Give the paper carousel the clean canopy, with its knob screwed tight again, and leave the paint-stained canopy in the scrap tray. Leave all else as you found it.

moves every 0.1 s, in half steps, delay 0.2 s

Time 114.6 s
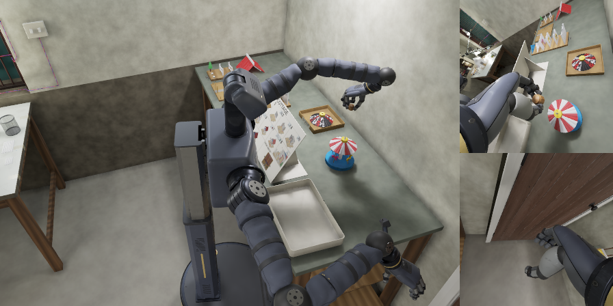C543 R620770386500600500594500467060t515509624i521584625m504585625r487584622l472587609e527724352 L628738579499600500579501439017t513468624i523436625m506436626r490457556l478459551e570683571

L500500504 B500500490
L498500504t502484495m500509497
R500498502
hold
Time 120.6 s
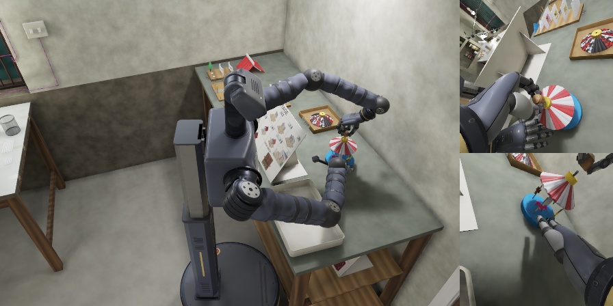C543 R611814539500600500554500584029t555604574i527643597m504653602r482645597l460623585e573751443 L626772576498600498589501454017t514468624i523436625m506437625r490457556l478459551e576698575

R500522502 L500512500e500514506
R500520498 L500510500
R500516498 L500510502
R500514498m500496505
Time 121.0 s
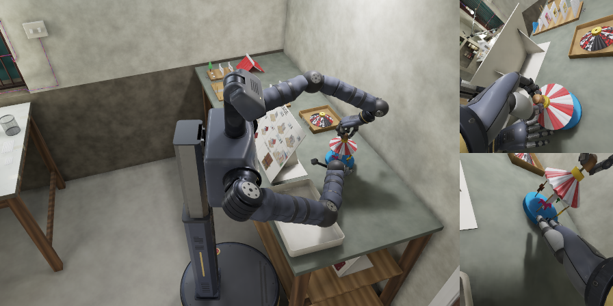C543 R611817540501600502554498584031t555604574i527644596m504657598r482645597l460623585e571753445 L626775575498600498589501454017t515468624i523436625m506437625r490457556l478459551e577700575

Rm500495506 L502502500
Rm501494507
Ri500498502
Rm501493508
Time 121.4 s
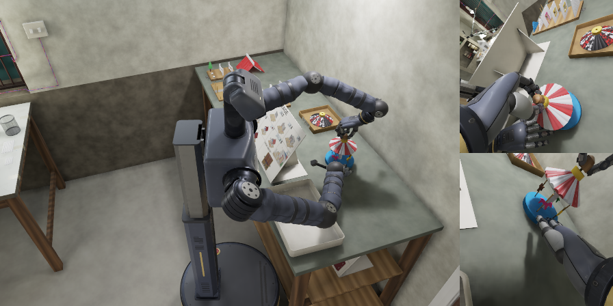C543 R611818540502600503554496584032t555604574i527645596m504657597r482645597l460623585e571754444 L626776576498600499589501454017t515468624i523435625m506437625r490457556l478459551e577701575

hold
Ri500498502m501493508
Rm501491511 L502502500502500498500t500484495m501508497
Ri500498503 L500502498504506496500
Ri500497503m501492510 L500502500502524496500
Ri500498503m501490511 L500502500500546498500
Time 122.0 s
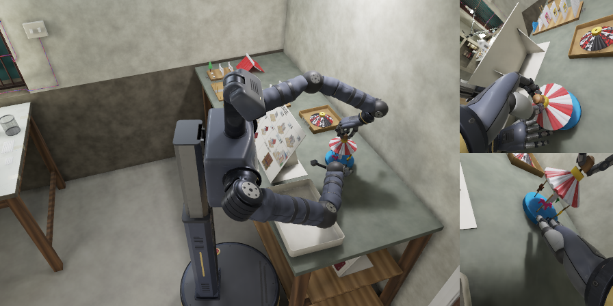C543 R611818540502600503554496584031t555604574i527644596m504657598r482645597l460623585e571754444 L626776576499600500589501454017t515469624i523435625m507437625r490457556l478459551e577701575

L500502502500574500500e480480532
Rm501490511 L500504502500596500500e469488552
Ri501499501m501489512 L502504502498606500500e461500566
Ri501498502m501488512 L502504502498608500500e455504569
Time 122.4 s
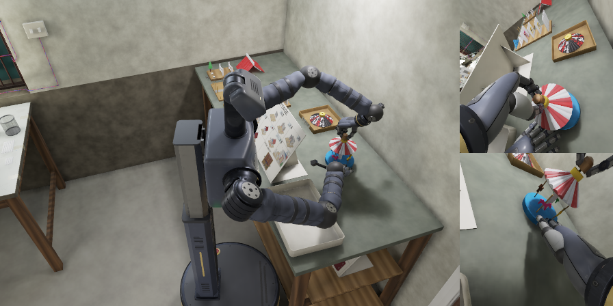C543 R611818540503600504554495584030t555604574i527643597m504656599r482645597l460623585e571754444 L625776576500600500562500422018t515469624i523436625m507437625r490457556l478459551e574697579

Rm501488513 L502504502500608500500t499485495m500507497e447510573
Ri500499501m501487513 L502504500500608500500e439520577
L502504500500606500500
Rm501487513 L502504502500608500500e423528575
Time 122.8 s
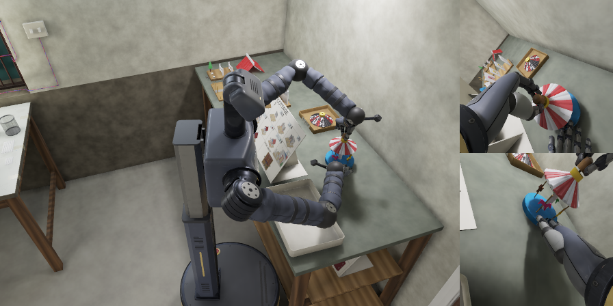C543 R612818540503600504554495584030t555604574i527643598m504655600r482645597l460623585e571754444 L625776576500600500487500401018t515469624i523436625m507437625r490457556l478459551e564697593

Rm501487513 L502504502500608500500
Ri501500500m502487513 L502504502498606500500
Rm502486513 L500504502498602500500e423512547
Ri500500499m502486514 L500504502498596500500
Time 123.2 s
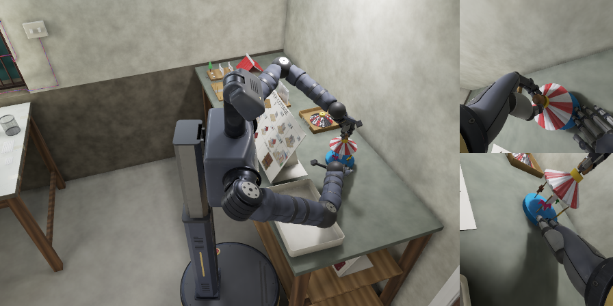C543 R612817540503600504554495584029t555604574i527643598m504655600r482645597l460623585e571754444 L625776576500600501420500440018t514469624i523436625m507436625r490457556l478459551e549703609

Ri500500499 L502504502500586500500
Ri500501499 L502504502500574500500
Rm502486514 L502504500500568502500
L502504500500566502500
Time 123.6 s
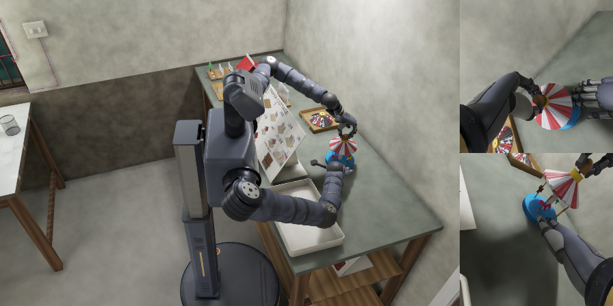C543 R612817540503600504554495584029t555604574i527643597m504654601r482645597l460623585e571754444 L625776576500600500400500503018t514469624i523436625m507437625r490457556l478459551e535705617

Rm502485514 L504504502500564500500t502484495i499507498m499508497e500520502
L504504502500564500500e506530500
L502504502500566500500e516536496
Re500496512 L502504500500576500500e528542488
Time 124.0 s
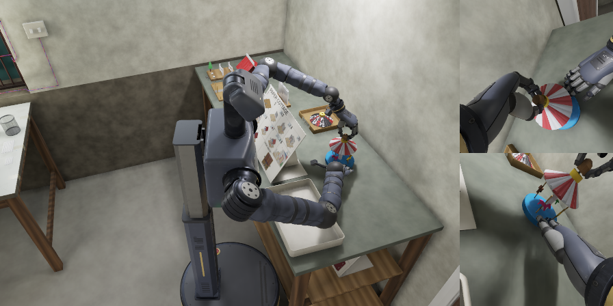C543 R612817540503600504554495584030t555604574i527644597m504654601r482645597l460623585e571754444 L625776576500600500412500548017t514469624i523436625m506437625r490457556l478459551e534707618

L502504500500586500500
L502504500500596502500
L504504500500604502500
L504504498500608502500
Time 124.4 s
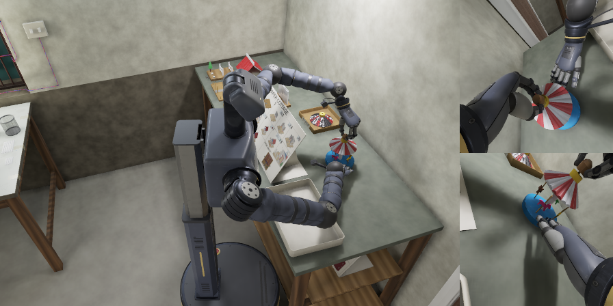C543 R612817540503600504554495584029t555604574i527644597m504653602r482645597l460623585e571754444 L625776576501600500452500588017t514469624i523436625m506437625r490457556l478459551e539715616

L502504498500608500500
L502504498502610500500e593502415
L502504498502610502500
L502502498504610502500
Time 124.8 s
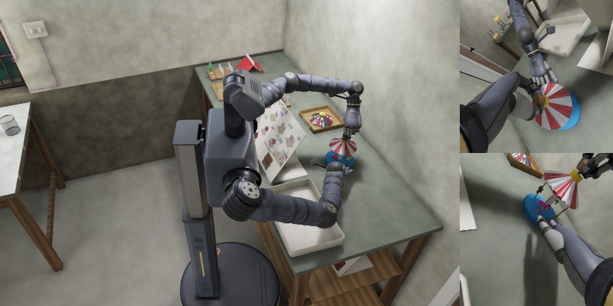C543 R612817540503600504554495584029t555604574i527644597m504653602r482645597l460623585e571754444 L625776576501600499528501596017t515469624i523436625m506437625r490457556l478459551e557719603

L502502500504608502500e561490415
L502502500502596502500
L502502500502574500500e524480462
L504502502502546500500
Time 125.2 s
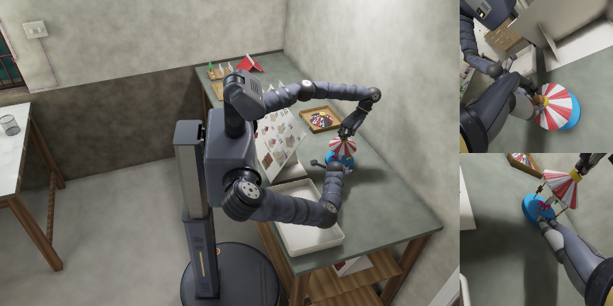C543 R612817540503600504554494584029t555604574i527644597m505653602r482645597l460623585e571754444 L625776576500600499588500548017t515469624i523436625m506438625r490457556l478459551e572718585

L504502502504520500500
hold
hold
Lt499489497i499505499m500504499
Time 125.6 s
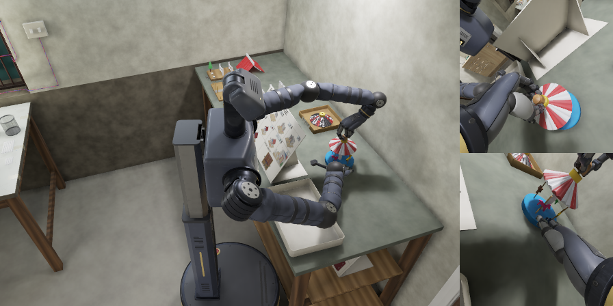C543 R612817540503600504554495584029t555604574i527644597m505653602r482645597l460623585e571754444 L625776575500600499598500521017t515469624i523436625m506438625r490457556l478459551e575716580

Rm501487513 L502502502500498500500t500497499i500502499m500501499
L502500502500496500500t500501500i500499500m500499500
L502500502500492500500t500502500i500498500m500498500
L504500502500478500500t500503500i500497500m500497500
Rm501487513 L502502502500456500500t500505500i500496500m500495500r500500501
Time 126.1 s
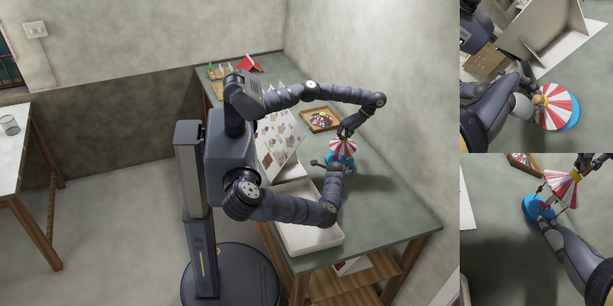C543 R612817540503600504554495584029t555604574i527644597m505654602r482645597l460623585e571754444 L625776575500600500597500523020t515470624i524435625m506437625r490457556l478459551e575715580

L502502502500428500500t500505500i500494500m500495500r500501502l501502503
Rm501487512 L500502504500408500500i500497500m500496500r500502506l500502505e463500562
Rm501486513 L500502504500398500500t500502500r500501504
L500502504498396500500i500501500r500501506
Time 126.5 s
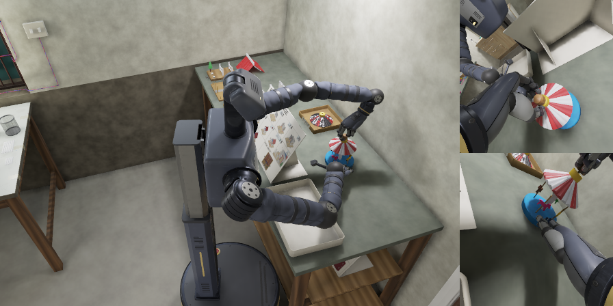C543 R612817540503600504554495584030t555604574i527644597m505654601r482645597l460623585e571754444 L626776575500600500585499552030t515475624i524430625m506431625r490458557l479459552e573717584

L500502502498396500500r500501505l501500502e421492587
Rm501486513 L500502502498396500500
L500500500500396498500l500500502
L500502500500398498500l500500502
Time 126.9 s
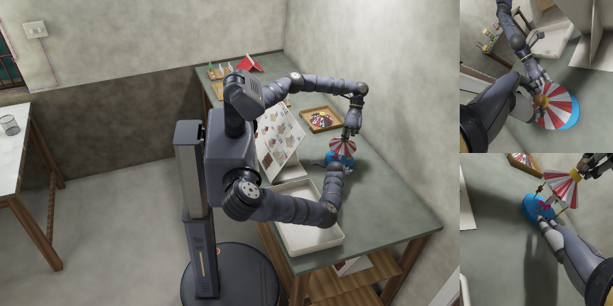C543 R612817540503600504554495584029t555604574i527644597m505654602r482645597l460623585e571754444 L625776576500600501526499597033t515477624i524429625m506430625r490460564l478461556e560716601

L500502500500402498500
Rm501486513e500500512 L502502500498406498500e434476535
L502500498498416498500
L502502500500426500500
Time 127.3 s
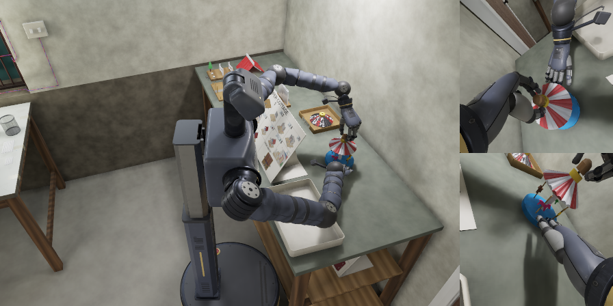C543 R612817540503600504554495584029t555604574i527644597m504653602r482645597l460623585e571753444 L625776576499600501453499588033t515477624i524429625m506430625r490460566l479461559e542714614

L500502500500432500500
L502502500500432500500
L502502500500432500500
L504502500500432500500
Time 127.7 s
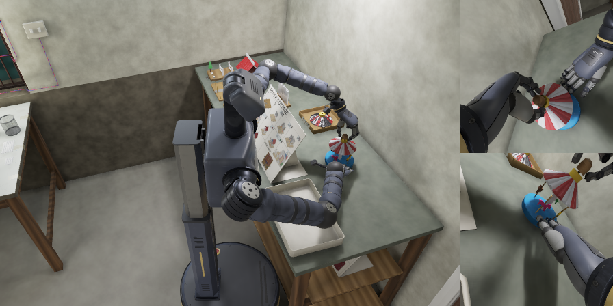C543 R612817540503600504554495584029t555604574i527644597m504654602r482645597l460623585e571754444 L625776576500600501413500549033t515477624i524429625m506430625r490460566l479461559e534710618

L504502500500428500500
L504500500500418500500
L504500500500410498500
Rm501486514 L504500500500402498500
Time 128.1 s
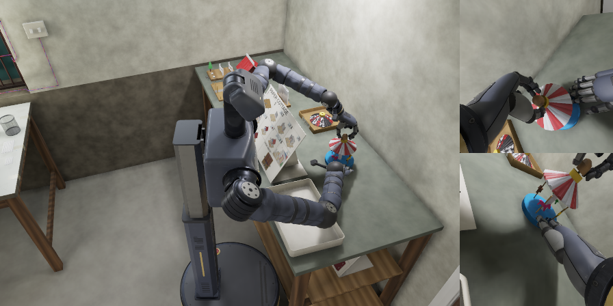C543 R612817540503600504554495584029t555604574i527644597m504653602r482645597l460623585e571754444 L625776575500600500400500501033t515477624i524429625m506430625r490460566l479461559e534709618

L504502502500398500500
L504502502500396500500e581494447
L504504500500394502500
Rm501486513 L504502500500394502500e577498435
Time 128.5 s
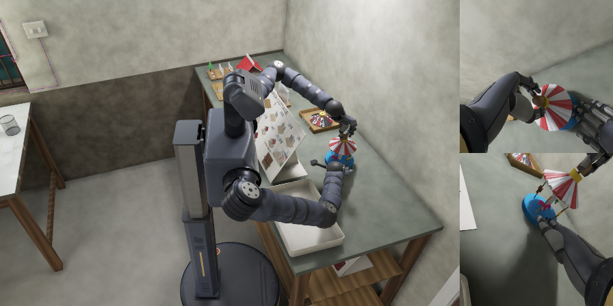C543 R611817540503600504554495584029t555604574i527644597m504654602r482645597l460623585e571754444 L625776575501600500423500436033t515477624i524429625m506430625r490460566l479461559e546709612

L502504500500396502500
Rm501487513 L502500500500396502500
Rm501486513 L502502500500396502500e553508439
L502504500500396502500e547484437
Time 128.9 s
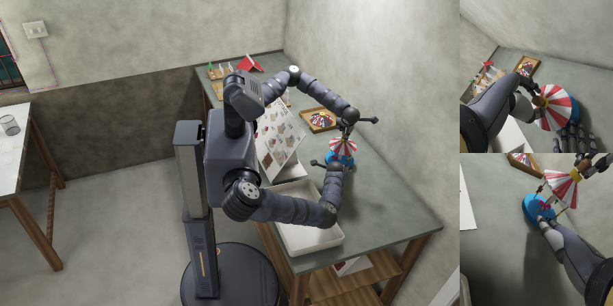C543 R611817540503600505554494584029t555604574i527644597m504654602r482645597l460623585e571754444 L626776575501600500489500401033t515477624i524429625m506430625r490460566l479461559e561709599

L502500500500402502500e541472438
L502500502500422500500e529480454
L502500502500446500500
L502502502500474500500
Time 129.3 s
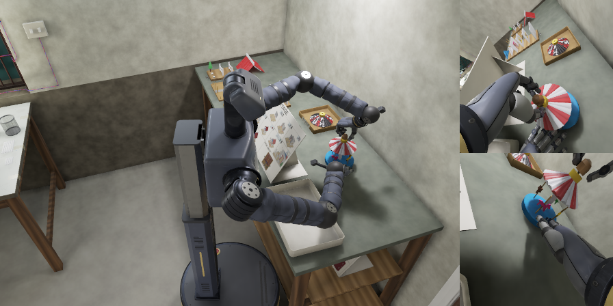C543 R612817540503600504554495584029t555604574i527644597m505653602r482645597l460623585e571754444 L625776575500600500560500420033t515477624i524429625m506430625r490460566l479461559e571707586

hold
L502502502
hold
hold
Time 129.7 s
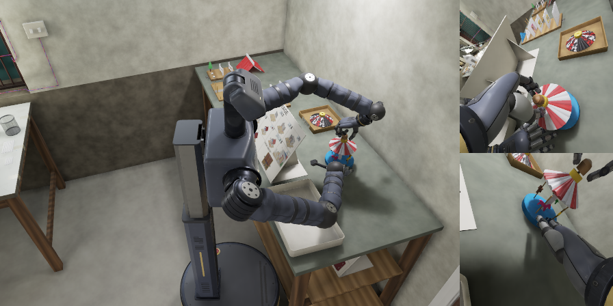C543 R612817540503600504554495584029t555604574i527644597m504653602r482645597l460623585e571754444 L625776575500600500578500437033t515477624i524429625m506430625r490460566l479461559e574708583

Rm500486514
L504502502
L506502502
Rm501486513
Rm501487513
hold
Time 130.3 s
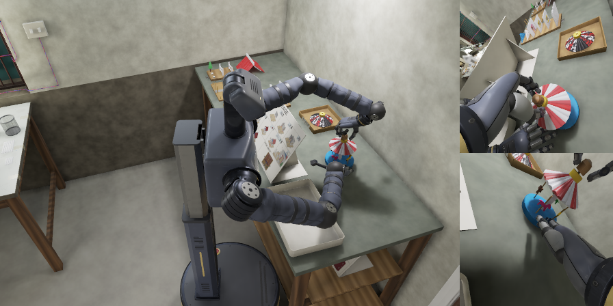C543 R611817540503600504554495584029t555604574i527644597m504654602r482645597l460623585e571754444 L626776576500600500578500437033t515477624i524429625m506430625r490460566l479461559e574708582

Rm501486513 Lt500499500i500501500m500501500
Rm501487512 Lt500496500i500504500m500505500
L500504502498502500500i500504500
Rm501486513 Lt500496500i500504500m500505500
L502502502500504500500t500496500i500504500m500499500
Li500504500
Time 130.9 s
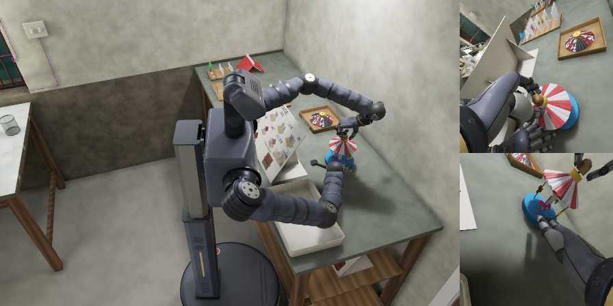C543 R612817540503600504554495584030t555604574i527644597m504654601r482645597l460623585e571754444 L626776576500600500577500437026t515474624i524432625m506433625r490460566l479461559e574708583

L502502500500504500500t500496500i500505500
Lt500496500i500499500
L502502500500504500500t500498499i499502499m500502499
L502502500500518502500t500493498i499505499m500504499r500500498l500500499
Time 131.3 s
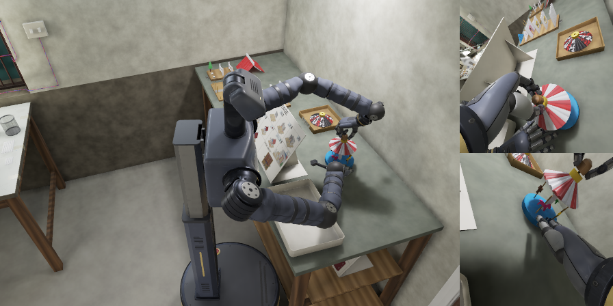C543 R612817540503600504554495584029t555604574i527644597m504654601r482645597l460623585e571754444 L626776576500600500576500435022t515471624i524436626m506432625r490460566l479461559e573707583

L502502500500538502500t500490497i499508498m500506498r500500497l501500497
Rm501485514 L502502502500562500500
L500502502500586500500t500490497i499507498m500505499r500500497l501499497e472472538
L500502502500600500500t500489497r500500497
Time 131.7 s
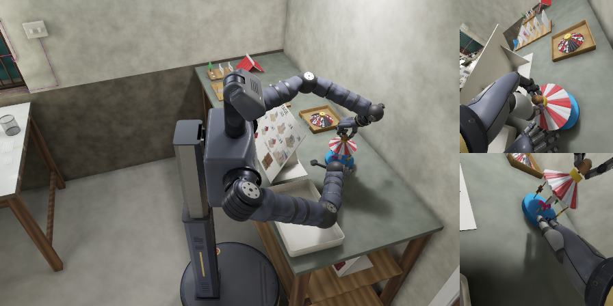C543 R612817540503600504554495584029t555604574i527644597m504654602r482645597l460623585e571754444 L626776576500600500566500425019t516469624i524436626m506434625r490460564l479461558e572706584

L500502502500602500500t500487496i499507498m500506498l500500498
L500502502500602500500t500485496r500500497l500500498e447482557
L500502504500602500500t501484495i499507498m500506498l500500498
L500504502500602500500r500499497l500499498e431512567
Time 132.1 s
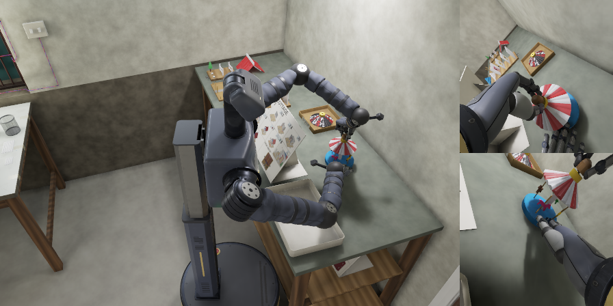C543 R612817540503600504554495584029t555604574i527644597m505654602r482645597l460623585e571754444 L626776575500600500502500400018t516469624i524438625m506435625r490460560l479460555e565702594

L502504504500602500500l500499498
L502502506498602500500t500484495
L502502506498602500500r499499499l500499499
L504504506500596500500
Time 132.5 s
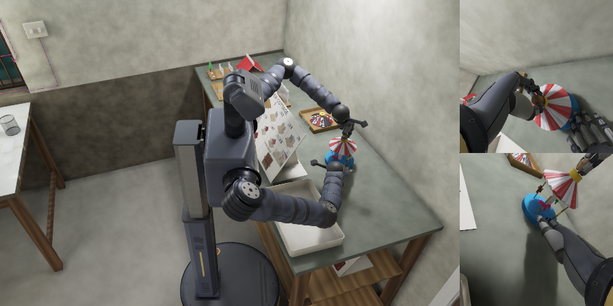C543 R612817540503600504554495584029t555604574i527644597m505654602r482645597l460623585e571754444 L625776575500600500433500426017t516469624i524438625m506435625r491459557l479459552e551702607

L504504506500586500500e448506527
L504504506498578500500r500498499
Rm501485514 L504504506498572500500
L506504506498566500500
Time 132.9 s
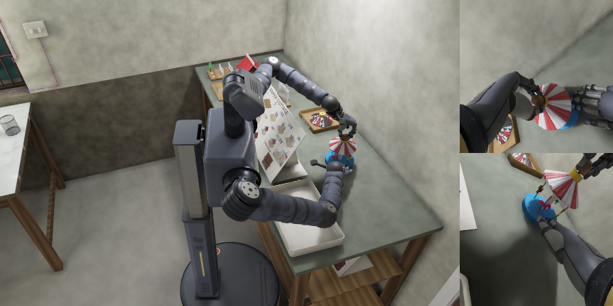C543 R611817541503600504554495584029t555604574i527644597m504654602r482645597l460623585e571754444 L625776575500600501401500488017t516469624i524438625m506435625r490459556l478458551e537705616

L506504506498564500500
L506504504498564502500e506526500
L506504504498564502500e512540498
Re498500510 L506504504498566500500e518544494
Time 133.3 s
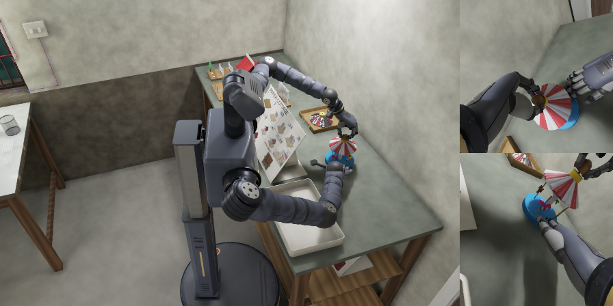C543 R611817541503600504554495584029t555604574i527644597m504654602r482645597l460623585e571754444 L625776576500600501408500538017t516469624i524438625m506435625r490457556l478458551e534706618

Re498498510 L506502502500578500500e534544484
L506504502500590502500
L504504500498598502500
Rm501485515 L504504498498602502500
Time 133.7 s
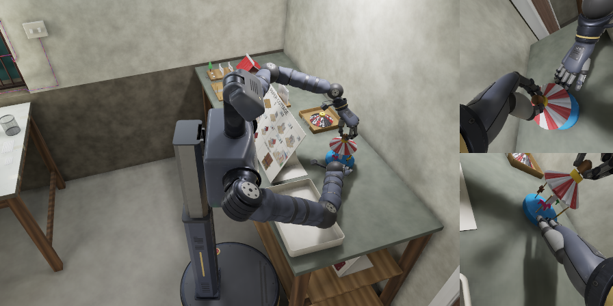C543 R611817541503600504554495584029t555604574i527644597m504654602r482645597l460623585e571754444 L625776576500600501438499579017t516469624i524438625m506435625r490457556l478458551e538715616

L504504498498604502500
L504504498500604502500e595504421
Rm501484514 L504504498500604502500
Rm501484514 L504502496500604502500e583492407
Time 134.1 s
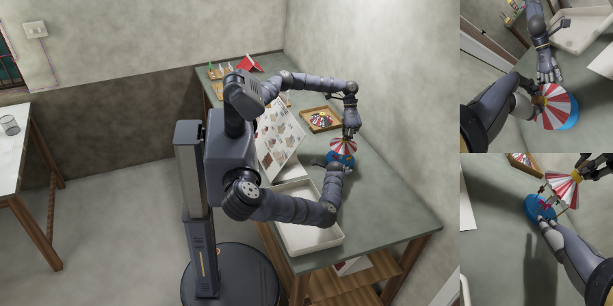C543 R611817541503600504554495584029t555604574i527644597m504653602r482645597l460623585e571754444 L625776576501600500507500600017t516469624i524438625m506435625r490457556l478458551e554719606

L502504496502604502500
Rm501485513 L502504496502604502500
Rm501486513 L502504498502590502500e539490440
L502504498502568502500t499485495m500507497
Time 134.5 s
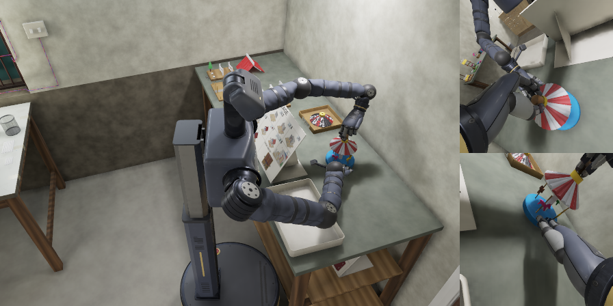C543 R611817541503600505554494584029t555604574i527644597m504653603r482645597l460623585e571754444 L626776576501600499574499567017t516469624i524438625m506435625r490457556l478458551e570718588

L502504498502540502500
L502504500502516502500e506490488
hold
hold
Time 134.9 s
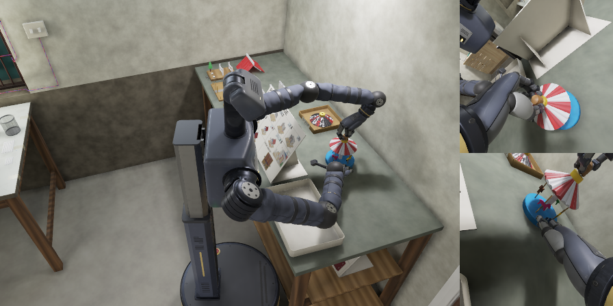C543 R611817540503600504554495584029t555604574i527644597m505653602r482645597l460623585e571754444 L626776576501600499597499523017t516469624i524438625m506435624r490457556l478458551e575717580

L502502496t499486495i499506498m500505498
L502502496500498500500t499494498i499503499m500502499
L502502496500496500500t500501500i500499500m500499500
L504502496500492502500t500502500i500498500m500498500
